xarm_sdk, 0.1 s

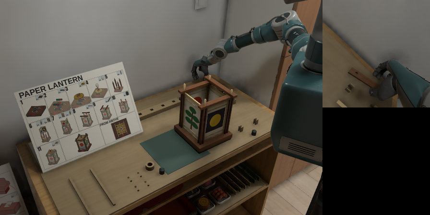R 564 -561 49, 0 0 -100, 95 -32 0, 35, tips 14 22 125, 24 72 126, 6 71 125, -10 40 66, -22 39 60. Base. Camera 50 780 881, 39 -71 -58, -88 -48 0
arm.set_servo_cartesian([563.6, -560.9, 48.9, -179.9, 0.2, 71.3])
arm.set_gripper_position(306)
arm.move_thumb(14.4, 21.8, 124.9)
arm.move_index(24.2, 71.8, 125.8)
arm.move_middle(6.0, 71.0, 125.2)
arm.move_ring(-10.3, 40.3, 66.1)
arm.move_little(-21.6, 39.1, 59.6)
base.move(0.0, 0.0, 0.0)

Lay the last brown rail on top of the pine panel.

arm.set_servo_cartesian([564.0, -560.5, 38.7, -180.3, -0.1, 70.9])
arm.set_gripper_position(307)
arm.move_thumb(14.5, 21.6, 124.9)
arm.move_little(-21.5, 39.3, 59.6)
